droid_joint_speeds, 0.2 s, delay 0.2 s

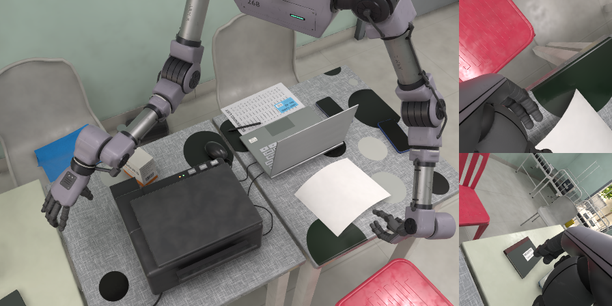R joints 24 0 66 -12 -49 5, 639 -309 278, 8 -16 -98, 99 -6 9, 96, tips 15 -12 123, 26 105 124, 5 106 125, -16 106 122, -40 102 103. L joints -10 32 52 70 -78 25, 128 411 94, -39 -87 -29, -21 -22 95, 35, tips 15 -22 125, 23 -72 125, 5 -72 125, -11 -40 66, -27 -37 60. Torso joints 717. Base. Camera 1010 424 1398, -53 -33 -78, -51 86 -2

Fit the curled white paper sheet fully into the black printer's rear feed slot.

[0.00, 0.00, 0.00, 0.00, 0.00, 0.00, 0.00, 0.000, 0.000, 0.000, 0.000, 0.000, 0.000, 0.000, 0.000, 0.000, 0.000, 0.000, 0.000, 0.000, 0.000, 0.000, 0.12, -0.08, -0.29, -0.06, 0.07, -0.13, 0.63, 0.000, 0.000, 0.000, 0.000, 0.000, 0.000, 0.000, 0.000, 0.000, 0.000, 0.000, 0.000, 0.000, 0.000, 0.000, 0.000, 0.000, 0.000, 0.00]
